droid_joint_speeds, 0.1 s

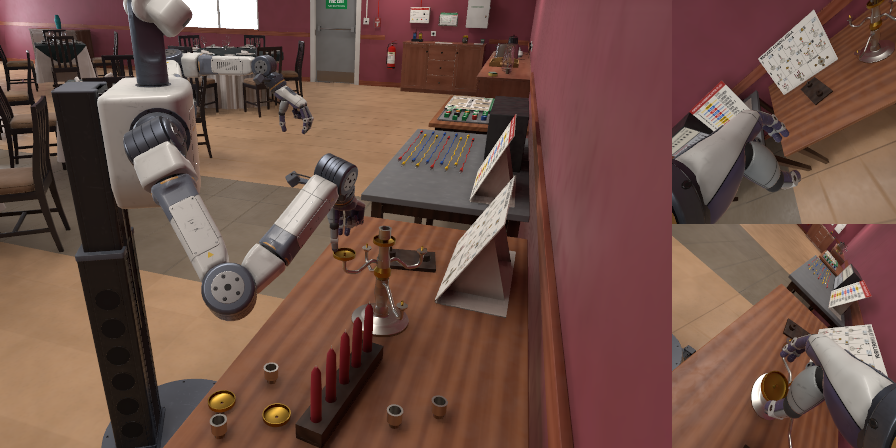R joints 26 41 -14 119 73 -91 -23, 461 -200 245, 0 0 -100, 43 90 0, 73, tips 15 3 124, 24 90 126, 7 91 126, -10 41 64, -22 39 58. L joints 39 104 -32 120 106 -54 -4, 430 400 373, 0 0 -100, -91 42 0, 55, tips 15 -12 125, 24 -82 125, 6 -82 126, -10 -40 66, -21 -39 59. Torso joints 720. Base. Camera 223 -1291 769, 19 90 -40, 98 -20 2

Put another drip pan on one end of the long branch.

[-0.59, 0.40, 0.56, 0.49, 0.28, 0.08, 0.10, 0.24, 0.000, 0.000, 0.000, 0.000, 0.000, 0.000, 0.000, 0.000, 0.000, 0.000, 0.000, 0.000, 0.000, 0.000, 0.000, 0.00, 0.00, 0.00, 0.01, 0.00, 0.00, 0.01, 0.42, 0.000, 0.000, 0.000, 0.000, 0.000, 0.000, 0.000, 0.000, 0.000, 0.000, 0.000, 0.000, 0.000, 0.000, 0.000, 0.001, 0.000, 0.000, 0.00]
